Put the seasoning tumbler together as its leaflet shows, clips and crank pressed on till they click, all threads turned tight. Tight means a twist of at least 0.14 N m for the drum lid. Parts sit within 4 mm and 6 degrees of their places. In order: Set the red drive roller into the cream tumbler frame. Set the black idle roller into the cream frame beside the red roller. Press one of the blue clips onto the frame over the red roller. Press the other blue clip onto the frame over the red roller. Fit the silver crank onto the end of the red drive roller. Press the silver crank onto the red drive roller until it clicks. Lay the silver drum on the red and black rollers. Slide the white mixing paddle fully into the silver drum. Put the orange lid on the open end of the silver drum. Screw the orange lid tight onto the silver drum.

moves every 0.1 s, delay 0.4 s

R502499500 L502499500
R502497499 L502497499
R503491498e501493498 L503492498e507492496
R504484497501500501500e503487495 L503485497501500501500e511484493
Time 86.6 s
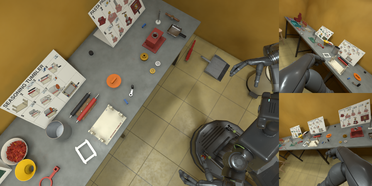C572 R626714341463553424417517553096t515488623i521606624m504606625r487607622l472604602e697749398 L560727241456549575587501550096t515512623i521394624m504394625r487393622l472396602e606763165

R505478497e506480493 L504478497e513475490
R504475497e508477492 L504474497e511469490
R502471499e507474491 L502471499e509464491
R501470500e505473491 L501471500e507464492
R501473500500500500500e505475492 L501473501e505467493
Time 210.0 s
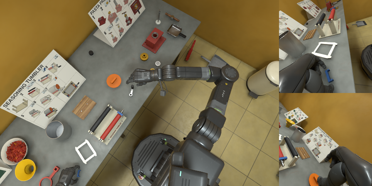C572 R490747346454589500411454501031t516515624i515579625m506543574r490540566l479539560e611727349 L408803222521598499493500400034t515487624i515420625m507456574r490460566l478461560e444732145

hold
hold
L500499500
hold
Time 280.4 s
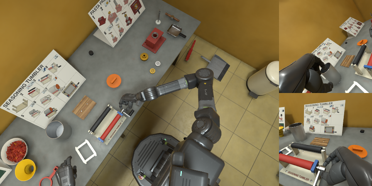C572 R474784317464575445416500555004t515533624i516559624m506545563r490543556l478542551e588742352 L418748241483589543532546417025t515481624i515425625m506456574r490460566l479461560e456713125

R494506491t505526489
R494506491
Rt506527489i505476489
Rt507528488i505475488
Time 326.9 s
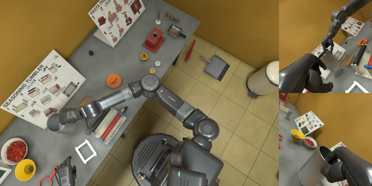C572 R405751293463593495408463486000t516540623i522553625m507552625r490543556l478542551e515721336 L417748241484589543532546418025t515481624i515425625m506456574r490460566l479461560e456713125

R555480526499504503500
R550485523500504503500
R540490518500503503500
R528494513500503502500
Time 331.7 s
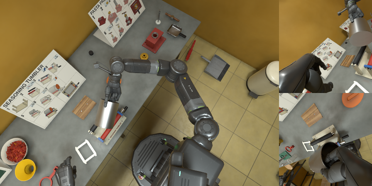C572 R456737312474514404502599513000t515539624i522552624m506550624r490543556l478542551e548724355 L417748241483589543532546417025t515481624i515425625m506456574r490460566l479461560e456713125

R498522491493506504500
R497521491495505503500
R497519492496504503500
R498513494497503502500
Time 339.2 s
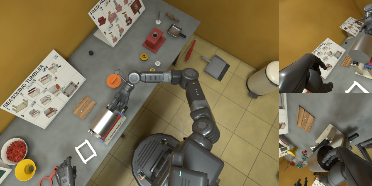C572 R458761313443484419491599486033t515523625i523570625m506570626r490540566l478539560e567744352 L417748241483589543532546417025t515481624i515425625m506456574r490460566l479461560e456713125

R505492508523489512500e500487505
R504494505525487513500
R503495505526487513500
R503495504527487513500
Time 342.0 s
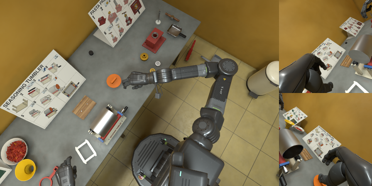C572 R486748342456590497410456504033t515523625i523570625m506570626r490540566l478539560e605717353 L418748241483589543532547418025t515481624i515425625m506456574r490460566l479461560e456714125

R500500500500500500500
hold
hold
hold
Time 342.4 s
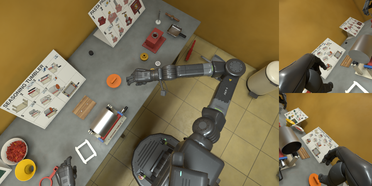C572 R490747346453588500412453500033t515523625i523570625m506570626r490540566l478539560e612712351 L418748241483589543532546418025t515481624i515425625m506456574r490460566l479461560e456714125

hold
R499500500
R498501500
hold
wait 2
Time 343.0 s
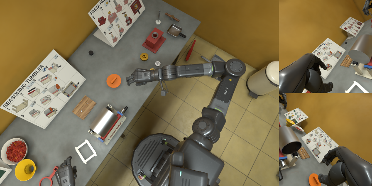C572 R491747346454589501411454500033t515523625i523570625m506570626r490540566l478539560e612712351 L418748241483589543532546417025t515481624i515425625m506456574r490460566l479461560e456714125

hold
Lt500505501i501494501m499500507
Lt500515502i501483502m499496525
Lt500521501i503476500m498472545
Lt500522498i506478497m499448541
Lt500517497i506486497m500449524
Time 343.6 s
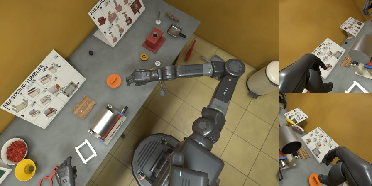C572 R490748346454589501411454500033t515523625i523570625m506570626r490540566l478539560e611712351 L418748241483589543532546417025t515481624i515425625m506456574r490460566l479461560e456714125

Li505493498m503468505
Lm502484500
Lm501492499
L500501500500501500500
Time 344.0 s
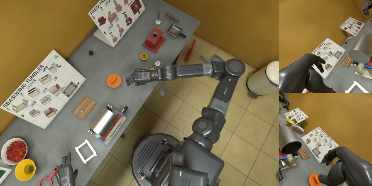C572 R490748346454589500411454500033t515523625i523570625m506570626r490540566l478539560e611712351 L418748241483589543532546417081t515505625i520398625m504418624r490460566l479461560e456714125

L499504502498504500500
L499508503496508501500
L498514506494514502500
L498520508492520503500
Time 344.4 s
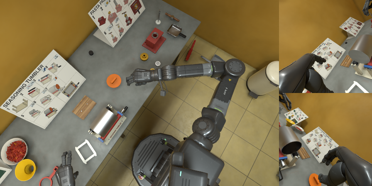C572 R490748346454589500411454500033t515523625i523570625m506570626r490540566l478539560e611712351 L418748241483589543532546417096t515512623i523397625m506394626r490460566l479461560e456714125

L498525511490526503500
L498528513489530503500
L499529513489532503500
L499530513488532504500
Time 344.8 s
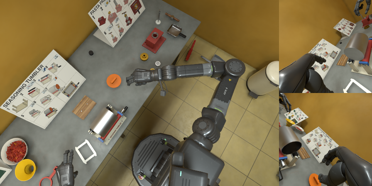C572 R490748346454589501411454500033t515523625i523570625m506570626r490540566l478539560e611712351 L418752242487591540520542411096t515512623i523397625m506394625r490460566l479461560e454716127

L500530513488531504500
L500530513488531504500
L500530512488531504500e482511551
L499530512488530504500
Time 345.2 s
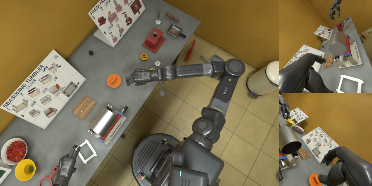C572 R490748346454589501411454500033t515523625i523570625m506570626r490540566l478539560e611712351 L417763246498596529482528406096t515512623i523397625m506394625r490460566l479461560e446727139

L499526511489527504500
L500523509490522503500
L500515506493516503500
L501510503496511502500
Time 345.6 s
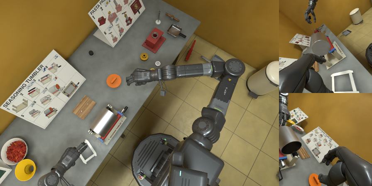C572 R490748346454589501411454500033t515523625i523570625m506570626r490540566l478539560e611712351 L417775251502599513444512418096t515512623i523397625m506394625r490460566l479461560e438735157

hold
L501501500
hold
hold
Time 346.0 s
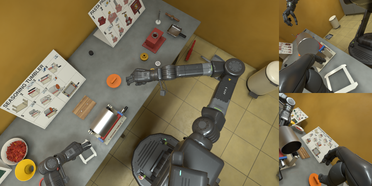C572 R490748346454589500411454500033t515523625i523570625m506570626r490540566l478539560e611712351 L417783254501600502425502434096t515512623i523397625m506394625r490460566l479461560e434737173

hold
hold
L500499498
R500499499
L500499498
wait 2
L500505500
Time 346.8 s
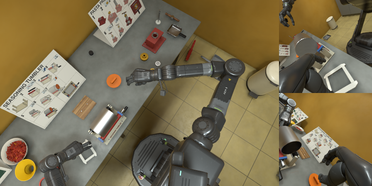C572 R490748346454589500411454500033t515523625i523570625m506570626r490540566l478539560e611712351 L417784254500600500422500438096t515512623i523397625m506394625r490460566l479461560e434737175

L500511500
L500522501
L499529501
L499533501
L500533501
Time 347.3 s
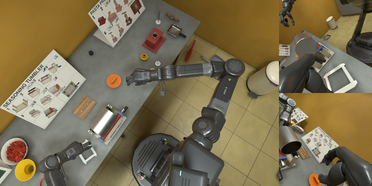C572 R490748346454589500411454500033t515523625i523570625m506570626r490540566l478539560e611712351 L417785254500600500422500438096t515512623i523397625m506394625r490460566l479461560e434737175

L500526500
L500520500
L500511499
L500507499
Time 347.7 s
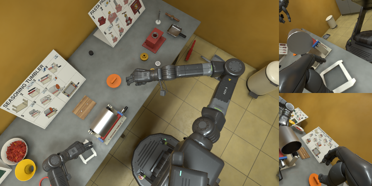C572 R490748346454589500411454500033t515523625i523570625m506570626r490540566l478539560e611712351 L416795254500600500422500438096t515512623i523397625m506394625r490460566l479461560e435741177

hold
hold
hold
Lt500491501i500504500m500506500
